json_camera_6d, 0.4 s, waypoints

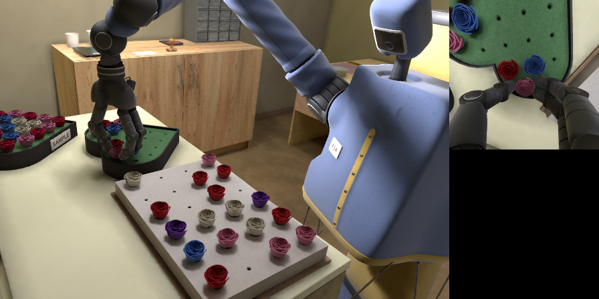R -268 -5 885, -7 90 44, 92 22 -32, 35, tips 0 -28 177, 15 29 178, -15 29 178. Base. Camera 1256, 8 -89 -44
{"arm": {"position": [-0.268, -0.005, 0.885], "rotation": [0.388, -0.383, 0.838, 0.919, 0.225, -0.323], "gripper": 0.035, "thumb": [0.000, -0.028, 0.177], "index": [0.015, 0.029, 0.178], "middle": [-0.015, 0.029, 0.178]}, "base": [0.000, 0.000, 0.000]}

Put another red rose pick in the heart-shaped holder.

{"arm": {"position": [-0.267, -0.014, 0.882], "rotation": [0.388, -0.383, 0.839, 0.919, 0.225, -0.323], "gripper": 0.036, "thumb": [0.000, -0.030, 0.177], "index": [0.015, 0.028, 0.178], "middle": [-0.015, 0.028, 0.178]}, "base": [0.000, 0.000, 0.000]}
